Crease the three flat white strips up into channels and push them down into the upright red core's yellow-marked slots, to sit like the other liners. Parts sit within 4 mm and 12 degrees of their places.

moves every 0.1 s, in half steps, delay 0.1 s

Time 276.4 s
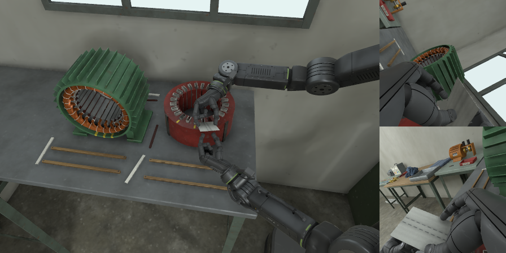C548 R514644381508543410400500491027t513511604i512565605m505537558r492535551l482534547e605616403 L516647369491464593600500510010t513477604i513445605m505463562r492466556l482467551e586632281

hold
hold
R504508498
R504516498 L504498496
R502520498
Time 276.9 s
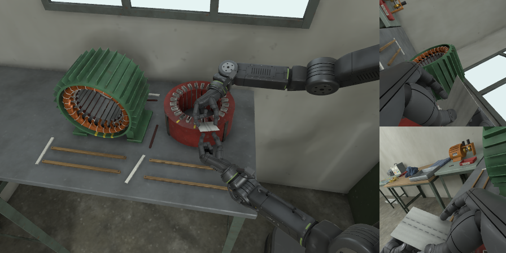C548 R515645381508544410400500491027t513511604i512565605m505537558r492535551l482534547e605616403 L516647369491464593600500510010t513477604i513445605m505463562r492466556l482467551e587632281

R502516500502500500500
R502510500
R502506498t500504500l500500499
R502502498t500500501i501500500m500500501r500500501l500500501
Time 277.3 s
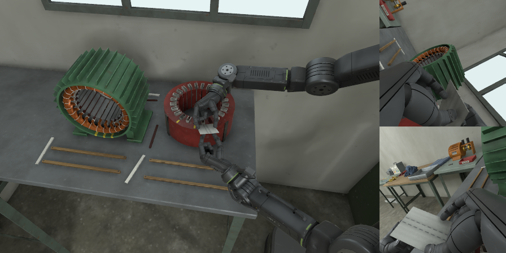C548 R515648381508544411400500491027t513511604i512565605m505537558r492535551l482534547e604616402 L516647369491464593599500510010t513477604i513445605m505463562r492466556l482467551e587633281

Rt500493501i500508501m500500503r500500502
Rt500488500i500515500m500500504r500500503l500500502
Rt500488500i500514500
Rt500492499m500500502l500500501
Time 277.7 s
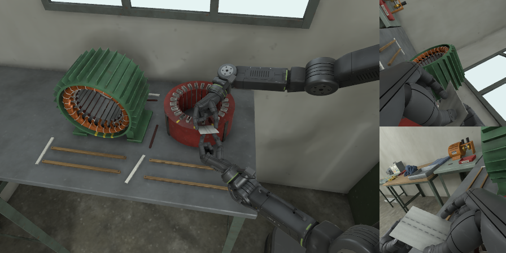C548 R514648381508544411400500491040t513503605i512575606m505537561r492535553l482534548e603616402 L516647369491464593599500510010t513477604i513445605m505463562r492466556l482467551e587633281

Rr500500501l500500501
hold
Rr500499501
hold
Rl501499501
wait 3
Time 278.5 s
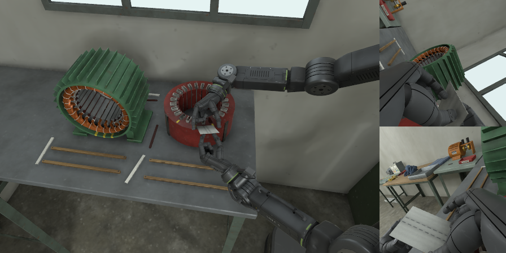C548 R514648381508544411400500491048t513498604i513580606m505537562r492534555l483533550e603616402 L516647369491464593599500510010t513477604i513445605m505463562r492466556l482467551e587633281

hold
hold
R504496496
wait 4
R502488506
R503476512502500500500
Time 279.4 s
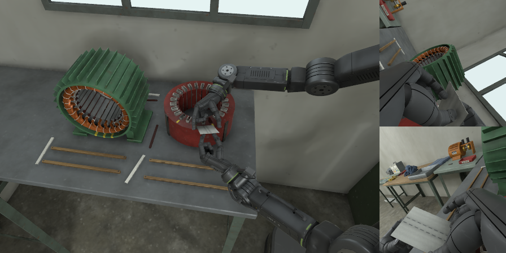C548 R515648381508544411400500491048t513498604i513580606m505537562r492534555l483533550e604616402 L516647369491464593599500510010t513477604i513445605m505463562r492466556l482467551e587633281

R513472511512498499500
R528474504524494497500
R540478494534492498500
R545480489538490498500
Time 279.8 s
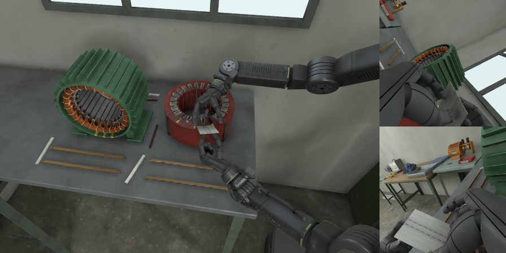C548 R516645383510549413401501490048t513498604i513580606m505537562r492534555l483533550e606617405 L516647369491464593600500510010t513477604i513445605m505463562r492466556l482467551e587633281

R547482487538490498500
R543484486536490498500
R533496484526494497500
R519508483514496499500
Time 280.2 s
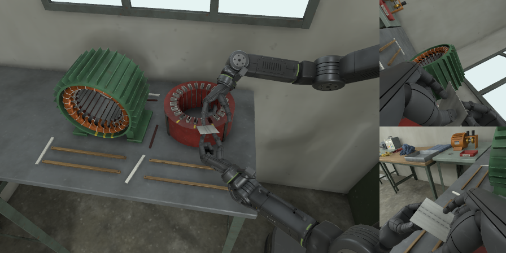C548 R523643382514566426401505485048t513498604i513580606m505537562r492534555l483533550e614618410 L516647369491464593600500510010t513477604i513445605m505463562r492466556l482467551e587633281

R509514484
R505512486
R503508490
R502504494 L502496498
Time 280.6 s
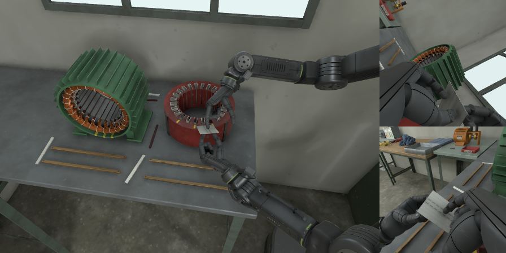C548 R525644380516571431402506484048t513498604i513580606m505537562r492534555l483533550e616619411 L516647369491464593599500510010t513477604i513445605m505463563r492466556l482467551e587633281

R502502496 L502492500
L502488504
L500486506
L500484508500500500500
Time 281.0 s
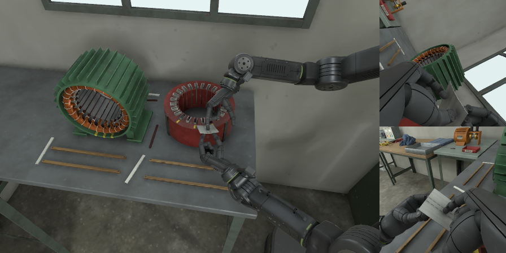C548 R526645379516570431401506484048t513498604i513581605m505537562r492534555l483533550e616620411 L516646369491464593599500510010t512477604i513445605m505463562r492466556l482467551e587633281

L500482508
L501482510
L502484508
Ri499499500 L502484508
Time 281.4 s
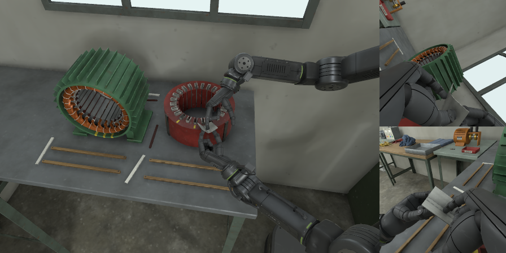C548 R525645380515571431401506484048t513498604i513581605m505537562r492534555l483533550e616620411 L516644371491465593599500510010t512477604i513445605m505463563r492466556l482467551e587633281

L502484508t502499501
L502484508
hold
hold
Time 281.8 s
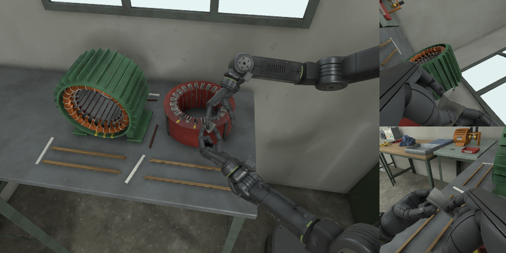C548 R525645380515571431401506484048t513498604i513581605m505537562r492534555l483533550e616620411 L516642372491464593600500510011t512477605i513445606m505463563r492466556l482467551e587633282

Lt502498499
hold
Ri500498500 Li500500499
hold
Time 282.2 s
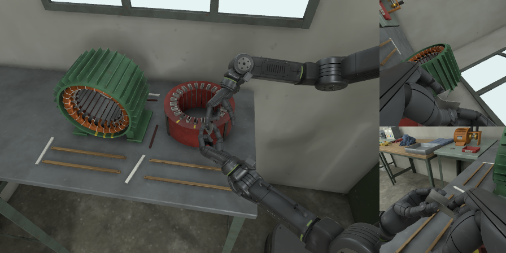C548 R526645379516570431401506484048t513498604i512581605m505537562r492534555l483533550e616620411 L516641372491464593599500510010t513477605i513445606m505463563r492466556l482467551e587633282

hold
hold
Lt500494499i500503500l500500499
Lt500489497i501509498m500500497r500500498l501500498
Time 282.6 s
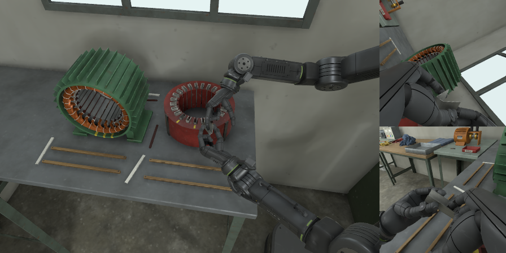C548 R526645379516570431402506484048t513498604i513581605m505537562r492534555l483533550e616620411 L516641373491464593599500510011t513477605i513444605m505463563r492466556l482467551e587633282

Lt501487496i502511497
Lt501490497r500500497l501500498
Li501507498m500500497l501500498
Ri499500501 Lt500493498r500500498
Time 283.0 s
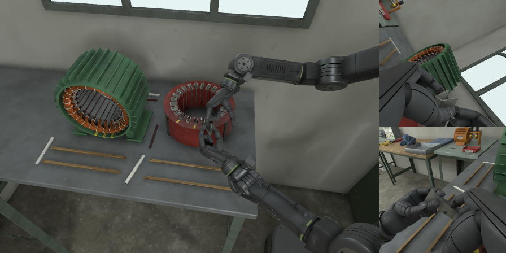C548 R526645379516570431402506484048t513498604i513580605m505537562r492534555l483533550e616620410 L516641373491464593599500510004t513472603i514448604m505463560r492466554l483467549e587633282

L500502496t500495499i500504499r500500498l500500498
L500504494t500499500i500502500m500500497r500500498l500500498
L502506492i500501500r499500498
Ri500499500 L502506492m500500499r499499499l500499499
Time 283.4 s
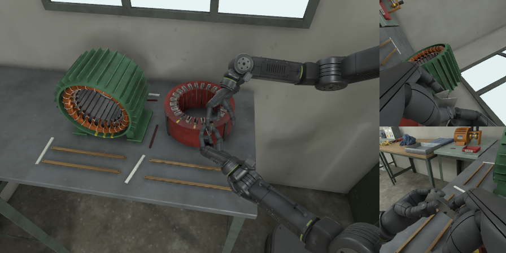C548 R526645379516570431402506484048t513498604i512581606m505537562r492534555l483533550e616620410 L516642372491464593600500510005t513473604i513447605m506463557r492466551l483467546e587632282

Lt501498500
Lt500497499i500503499m500500501l500499500
Lm500500501
Ri501500499 Lt500496499
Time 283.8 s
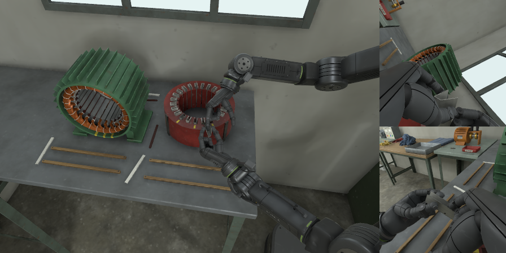C548 R526645379516570431402506484048t513498604i512580606m505537562r492534555l483533550e616620410 L516643372491464593599500510006t513474604i513447605m506463556r491465550l482466545e587633282

hold
Li500503499
Li501504499
L502498498500500498500
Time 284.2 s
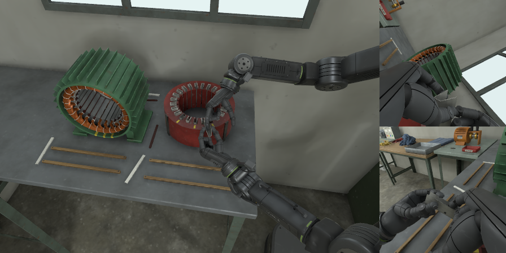C548 R526645379516570431402506484048t513498604i512580605m505537562r492534555l483533550e616620410 L516643372491464593599500510005t513473604i513447605m506463556r491465550l482466545e587633282

L502498496500496494500t500496499
L504500496501490486500m500500499
Ri501500501 L506500496503486482500r500500499
L506500498503484478500i500504499
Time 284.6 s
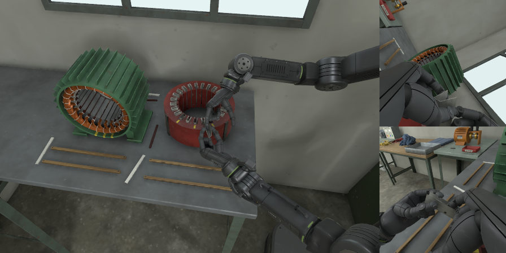C548 R525645379516570431402506484048t513498604i513581605m505537562r492534555l483533550e616620410 L516643372488465593599497512005t513473604i513447604m506463556r491465550l482466545e589633282

L506498498503484478500t500495499l500500499
L506498498503484478500r500499499e545512521
L506498498501484478500i501505499
L506498498501484478500m500500499e543508524
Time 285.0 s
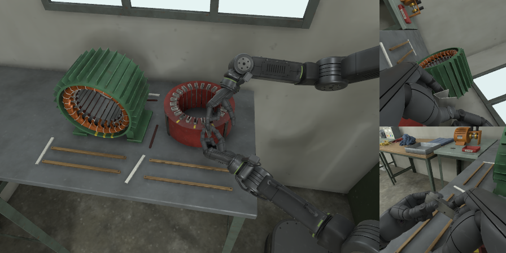C548 R526645379516570431402506484048t513498604i513580606m505537562r492534555l483533550e616620410 L516643371474466590596483522004t513472604i513447605m506463556r491465549l482466545e599637285

Ri499500500 L504498498501488484500
L504498498t500495499i500506498
L502498498r500500499l500499499
Li501507498m500499499
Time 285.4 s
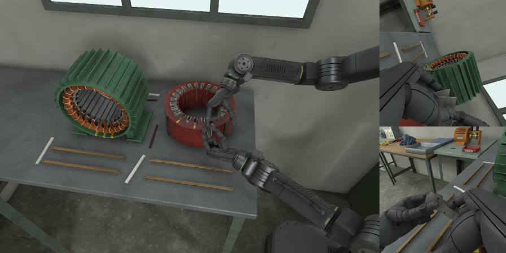C548 R526645379516570431402506484048t513498604i513580606m505537562r492534555l483533550e616620410 L516643372466468588593475527004t513472604i513448605m506463555r491465549l482466544e603637287

Lt501494498
hold
Lt501497499i500504499
Lt500500501i499500500m500501500
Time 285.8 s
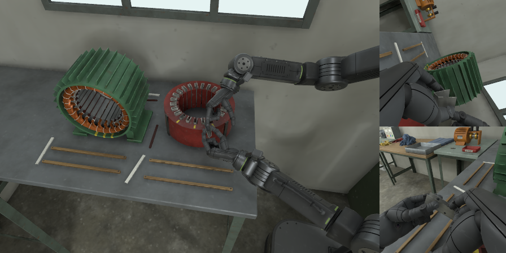C548 R525645379516570431402506484048t513498604i512580606m505537562r492534555l483533550e616620410 L516643372465468588593475527004t513472604i513448605m506462554r492465548l482465544e603637287

Lt500501500i500499500
Ri501501499 Lt500501500i500499500
hold
hold
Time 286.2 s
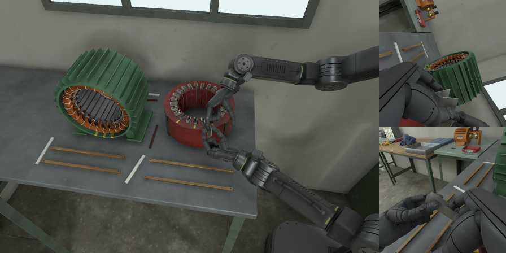C548 R526645379516570431402506484048t513498604i512580605m505537562r492534555l483533550e616620410 L516643372465468588593475527007t513474604i513446605m506463554r492465548l482465544e603637287

hold
hold
R500494500 Li500501499
R498488504
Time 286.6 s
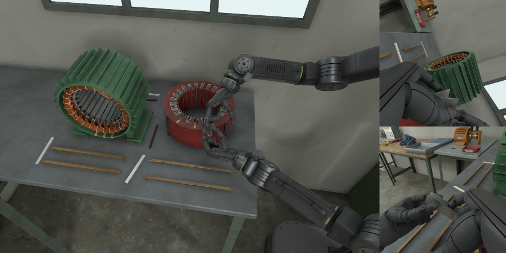C548 R526645379516570431402506484048t513498604i513581605m505537562r492534555l483533550e616620410 L516643372465468588593475527007t513474604i513446605m506463554r492465548l482465544e603637287

R497480510
R495474514e489482513 Lt500498500m499500509r500502507l501502506
R495466520e489474523 Lt501492498i501506499m500500507r500501506l501502505
R495460524e488466529 Lt501486496i502512497m500500503r500500503l501501502
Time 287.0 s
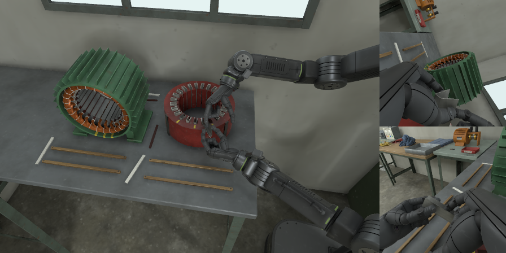C548 R525642381516570431402506484048t513498604i513581605m505537562r492534555l483533550e615617412 L516643372465468588593475527007t513474604i513446604m505464558r492466551l482467546e603637287

R495456526e488466529 Lt501485495i502514496m500500497r500500498l500500498
R498458528t500504500i500494500e494468528 Lt501488496i502512496m500500497r500500498
R506470530494504504500t500504501i500494501e509484525 Lt501495498i501506498m500500497r500500498
R514482537485510509500t500510501i500489501m500500499r500500499l500500499 Lt500500501i500501500m500500497r500500498l501499498
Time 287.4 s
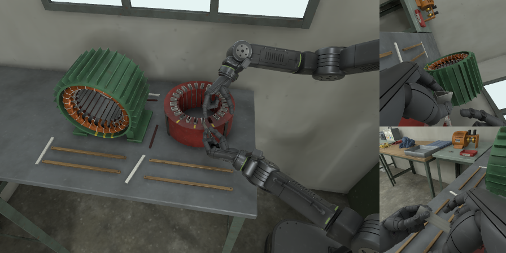C548 R524637385516571431402506484047t513498604i513580605m505537562r492534555l483533550e614613416 L516643372465468588593475527000t513465602i514453603m505464557r492466551l482467546e603637287

R525490550477518517500t500501500i500498500m499500500r499500500l499500500
R532492564473524522500t500506500i500493500m500500499l500500499 Lr500500498
R541492580473530524500t500499500i500503500m500500501r500500501l500500501 Lt501497499i500502500m500499499r500499498l500499499
R545490589474532527500t500499500 Li500503500m500499499
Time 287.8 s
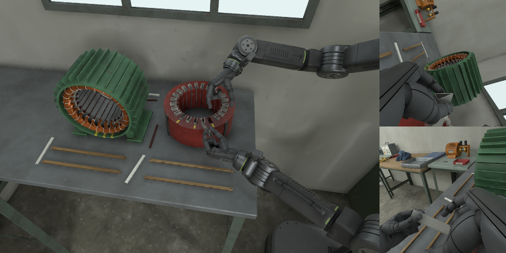C548 R527634394502562422400496494036t513505605i513571605m505537562r491534555l482533549e624616420 L516643372465468588593475527000t513467603i514453603m506464555r492466549l483466544e603638287

R547488591479532525500i499504500 L500492496500506506500
R545486587483530523500 L498484494499510514500i501504499r500499499e452492465
R540488574487526517500 L497476490499516522500t501497499
R533488558491520514500 L495472488498520528500
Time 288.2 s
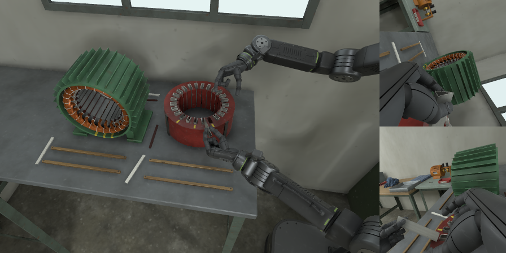C548 R533632408482552417402484510039t513503605i513574606m505537563r492534556l482533550e634620422 L516642372468467589594478525000t513466603i514453604m506463554r492465548l482465544e601637285

R522492535496514508500 L495470488498524532500
L495470488496524532500
L499476490497518524500
hold
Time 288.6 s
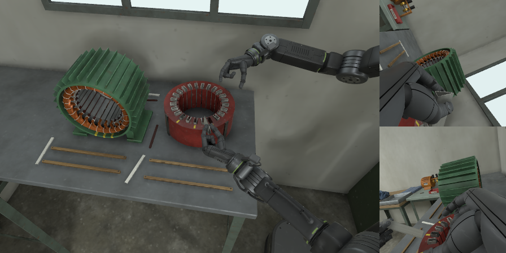C548 R536630416471548417405478521040t513503605i512574605m505537563r492534556l482533550e640621422 L516637370487465593599496513000t513466603i514453604m506463554r492464548l482465544e586633276

hold
hold
hold
hold
